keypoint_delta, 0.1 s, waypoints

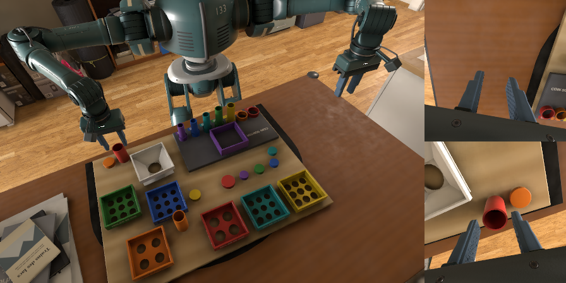R -340 583 481, 0 100 0, -96 0 -29, 46. L 375 487 580, 1 100 0, -95 1 -30, 33. Base. Camera 683, -4 77 63, 100 5 0

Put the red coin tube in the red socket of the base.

R501515501500499501501499499 L499500500 B501500500
